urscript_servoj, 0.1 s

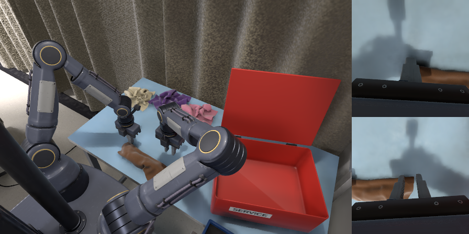R joints 24 37 54 115 -54 66 59, 392 -127 86, 0 0 -100, 1 -100 0, 24. L joints -14 37 7 118 -38 39 52, 378 93 20, 0 0 -100, 1 -100 0, 0. Torso joints 514. Base. Camera -66 -451 868, 59 38 -72, 54 -84 0
servoj([0.4222, 0.6525, 0.9396, 2.0000, -0.9369, 1.1443, 1.0315]) # right
rq_move(200) # right
servoj([-0.2372, 0.6418, 0.1187, 2.0581, -0.6605, 0.6788, 0.9140]) # left
rq_move(255) # left
set_torso([0.514])
set_base([0.000, 0.000, 0.0000])

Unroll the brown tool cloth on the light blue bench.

servoj([-0.2376, 0.6449, 0.1159, 2.0602, -0.6636, 0.6734, 0.9162]) # left
rq_move(245) # left
